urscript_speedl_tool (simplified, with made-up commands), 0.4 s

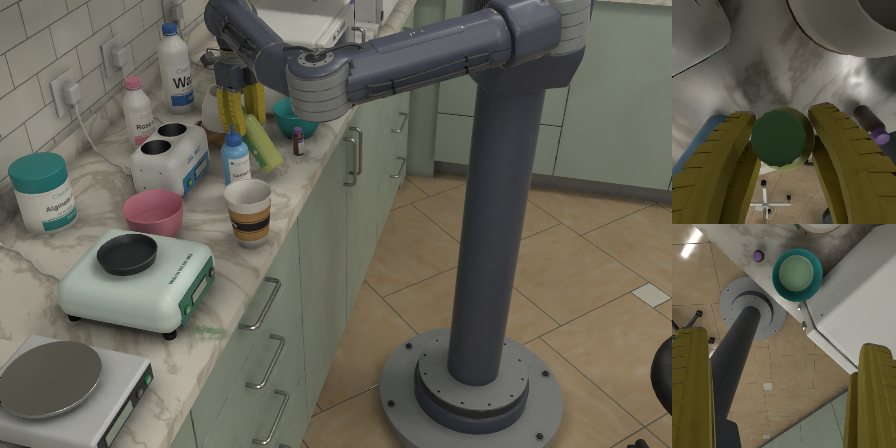R -63 504 1561, 0 100 0, -37 0 93, 110. L -202 747 1415, 4 100 -3, 56 0 83, 44. Camera 852, -1 58 81, 100 1 0

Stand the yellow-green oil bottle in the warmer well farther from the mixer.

right: speedl(in_tool([0.000, 0.000, 0.000, 0.00, 0.00, 0.00]), a=5)
right: rq_move(0)
left: speedl(in_tool([0.008, 0.008, -0.113, -0.03, 0.60, 0.35]), a=5)
left: rq_move(175)
